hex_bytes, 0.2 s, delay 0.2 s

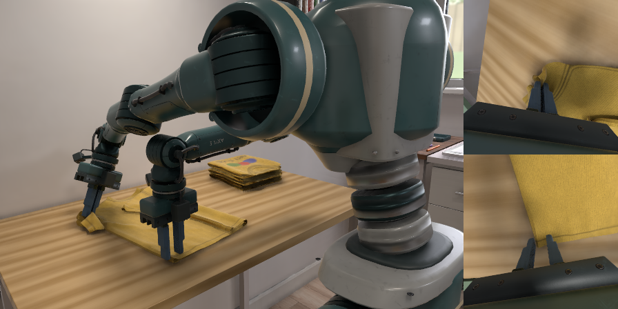R -131 363 682, -1 100 0, 67 1 74, 23. L -379 357 881, -26 89 -38, 49 46 75, 3. Base. Camera 1186, -1 23 97, 100 2 0

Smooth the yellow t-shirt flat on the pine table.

800800800800800800CA08017FD7ED800800800C27800800800
